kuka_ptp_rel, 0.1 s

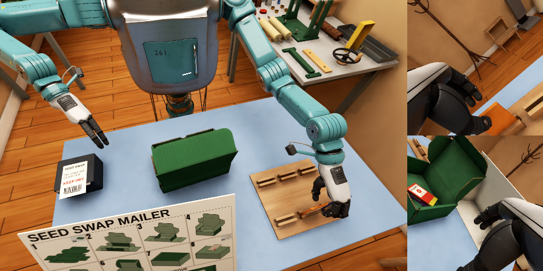R joints 124 84 -120 132 71 -37 21, 452 -260 182, 17 12 -98, 80 56 21, 91, tips 15 -6 124, 21 99 125, 4 100 126. L joints 65 20 -14 52 19 -56 6, 749 360 110, 21 3 -98, -97 -12 -21, 29, tips 15 -25 124, 21 -69 125, 4 -69 125. Torso joints 256. Base. Camera 844 7 667, -56 9 -82, 16 99 0

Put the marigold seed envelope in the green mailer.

R: GRIP(91.1)
L: PTP_REL {A1 -0.36, A2 -0.28, A3 -0.02, A4 -1.16, A5 -0.07, A6 1.46, A7 -0.19}
L: GRIP(21.0)
L: SET_thumb({thumb_x 0.0, thumb_y 1.0, thumb_z 0.9})
L: SET_middle({middle_x 0.0, middle_y 1.6, middle_z 0.5})
